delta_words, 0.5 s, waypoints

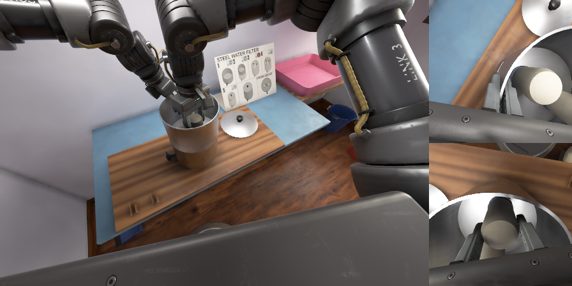R -65 352 346, 0 100 0, -65 0 -76, 51. L -155 352 454, 23 94 26, 75 0 -66, 5. Base. Camera 607, 0 81 59, 100 0 0

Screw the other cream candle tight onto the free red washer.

R right 0 tipaway 0 open 10 L down 2 away 1 ccw 1 open 11 B500500500
